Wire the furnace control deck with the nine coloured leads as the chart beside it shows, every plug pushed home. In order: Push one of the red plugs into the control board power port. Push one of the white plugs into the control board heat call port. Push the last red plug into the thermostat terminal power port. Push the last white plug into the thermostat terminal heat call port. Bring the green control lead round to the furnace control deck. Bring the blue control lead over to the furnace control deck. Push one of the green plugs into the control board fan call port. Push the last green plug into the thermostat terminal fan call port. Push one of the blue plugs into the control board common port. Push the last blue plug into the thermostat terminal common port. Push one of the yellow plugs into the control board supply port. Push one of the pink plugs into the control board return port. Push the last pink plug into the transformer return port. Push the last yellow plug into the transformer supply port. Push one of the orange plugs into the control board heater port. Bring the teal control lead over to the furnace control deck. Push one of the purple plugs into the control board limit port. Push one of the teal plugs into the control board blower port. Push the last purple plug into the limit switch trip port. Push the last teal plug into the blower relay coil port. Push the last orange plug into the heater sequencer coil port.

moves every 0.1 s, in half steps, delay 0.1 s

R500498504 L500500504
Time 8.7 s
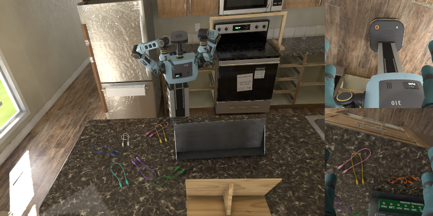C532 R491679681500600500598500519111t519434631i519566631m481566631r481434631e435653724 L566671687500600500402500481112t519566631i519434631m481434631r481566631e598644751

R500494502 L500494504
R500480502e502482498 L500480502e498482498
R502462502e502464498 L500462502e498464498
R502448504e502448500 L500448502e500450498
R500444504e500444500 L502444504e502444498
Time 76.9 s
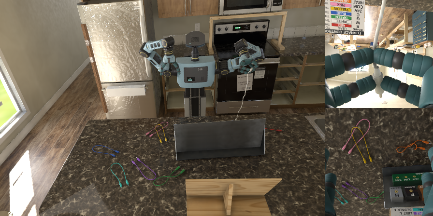C532 R500668642500600500600500493111t519434631i519566631m481566631r481434631e456642697 L625659591509557418599501511000t519501608i519489607m481490608r481510608e668666682

hold
hold
hold
hold
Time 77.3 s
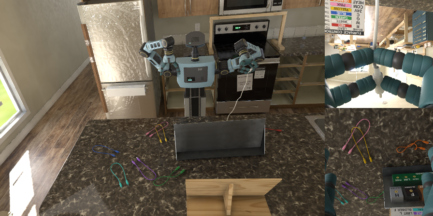C532 R500668642500600500600500493111t519434631i519566631m481566631r481434631e456642697 L625658591509557418599501511000t519500608i519489607m481490608r481510608e668666682

hold
hold
hold
hold
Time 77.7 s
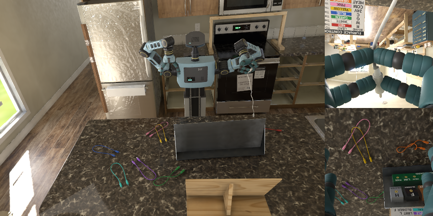C532 R500668642500600500600500493111t519434631i519566631m481566631r481434631e456642697 L625659591509557418599501511000t519500608i519490607m481495605r481505604e668666682

Lt500487489i500518484m500514488r500486489
hold
Lt500487488
Li500519483m500515487r500485488
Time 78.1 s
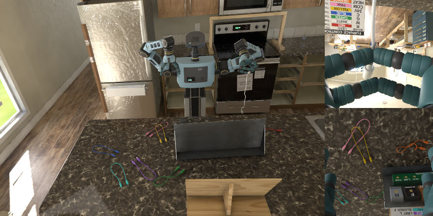C532 R500668642500600500600500493111t519434631i519566631m481566631r481434631e456642697 L625659591509557418599500511000t519500608i519489608m481495605r481504605e668666682

Lr500485487
Lm500516486
Lm500516485r500485486
hold
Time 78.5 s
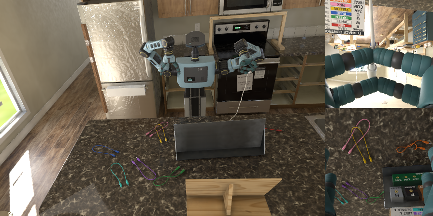C532 R500668642500600500600500493111t519434631i519566631m481566631r481434631e456642697 L625658591509557418599501511000t519500608i519489608m481495606r481504606e668666682

hold
hold
hold
hold
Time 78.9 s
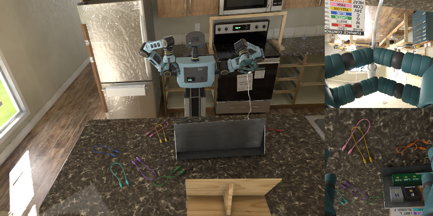C532 R500668642500600500600500493111t519434631i519566631m481566631r481434631e456642697 L625659591509557418599500511000t519500608i519489608m481495606r481504606e668666682

hold
hold
hold
hold
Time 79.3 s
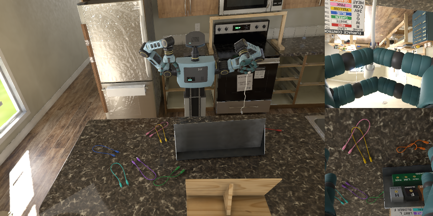C532 R500668642500600500600500493111t519434631i519566631m481566631r481434631e456642697 L625658591509557418599501511000t519500608i519489608m481495606r481504606e668666682

hold
hold
hold
hold
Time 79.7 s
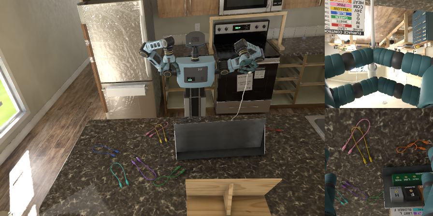C532 R500668642500600500600500493111t519434631i519566631m481566631r481434631e456642697 L625659591509557418599501511000t519500608i519489608m481495606r481504606e668666682

hold
hold
hold
hold
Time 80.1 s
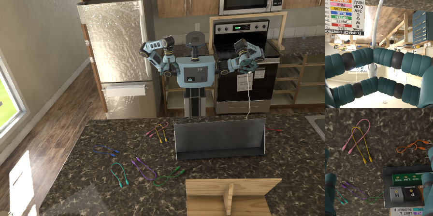C532 R500668642500600500600500493111t519434631i519566631m481566631r481434631e456642697 L625659591509557418599500511000t519500608i519489608m481495606r481504606e668666682

hold
hold
hold
hold
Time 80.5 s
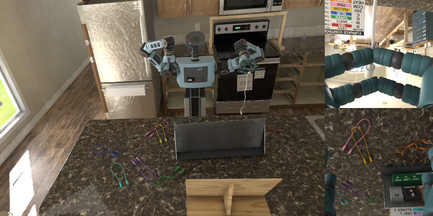C532 R500668642500600500600500493111t519434631i519566631m481566631r481434631e456642697 L625659591509557418599501511000t519500608i519489608m481495606r481504606e668666682

hold
hold
hold
hold
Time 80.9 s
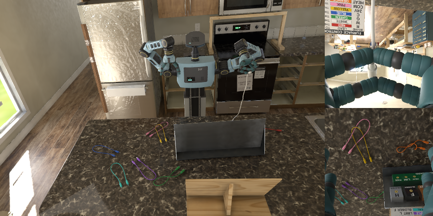C532 R500668642500600500600500493111t519434631i519566631m481566631r481434631e456642697 L625658591509557418599501511000t519500608i519489608m481495606r481504606e668666682

hold
hold
hold
hold
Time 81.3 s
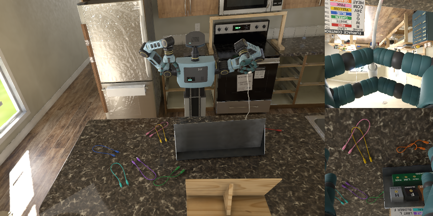C532 R500668642500600500600500493111t519434631i519566631m481566631r481434631e456642697 L625659591509557418599501511000t519500608i519489608m481495606r481504606e668666682

hold
hold
hold
hold
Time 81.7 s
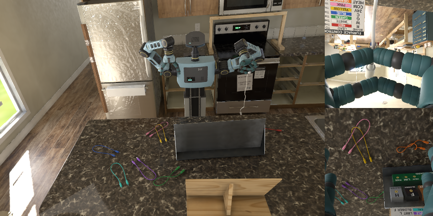C532 R500668642500600500600500493111t519434631i519566631m481566631r481434631e456642697 L625658591509557418599501511000t519500608i519489608m481495606r481504606e668666682

hold
hold
hold
hold
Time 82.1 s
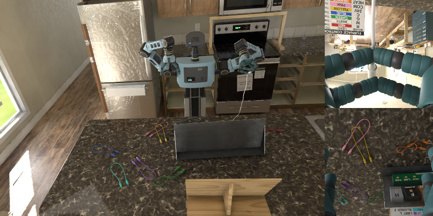C532 R500668642500600500600500493111t519434631i519566631m481566631r481434631e456642697 L625659591509557418599501511000t519500608i519489608m481495606r481504606e668666682

hold
hold
hold
hold
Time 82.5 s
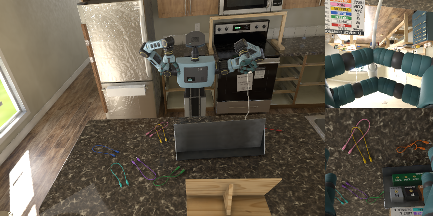C532 R500668642500600500600500493111t519434631i519566631m481566631r481434631e456642697 L625658591509557418599501511000t519500608i519489608m481495606r481504606e668666682

hold
hold
hold
hold
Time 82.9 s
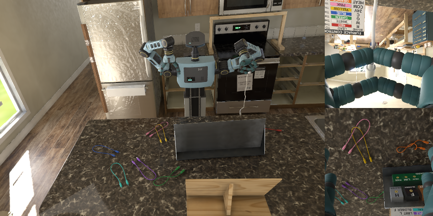C532 R500668642500600500600500493111t519434631i519566631m481566631r481434631e456642697 L625659591509557418599501511000t519500608i519489608m481495606r481504606e668666682

hold
hold
hold
hold
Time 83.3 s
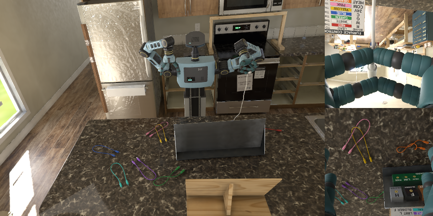C532 R500668642500600500600500493111t519434631i519566631m481566631r481434631e456642697 L625659591509557418599501511000t519500608i519489608m481495606r481504606e668666682

hold
hold
hold
hold
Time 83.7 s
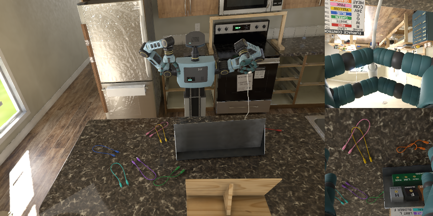C532 R500668642500600500600500493111t519434631i519566631m481566631r481434631e456642697 L625659591509557418599501511000t519500608i519489608m481495606r481504606e668666682

hold
hold
hold
hold
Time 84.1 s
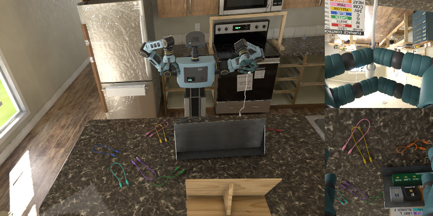C532 R500668642500600500600500493111t519434631i519566631m481566631r481434631e456642697 L625658591509557418599501511000t519500608i519489608m481495606r481504606e668666682

hold
hold
hold
hold
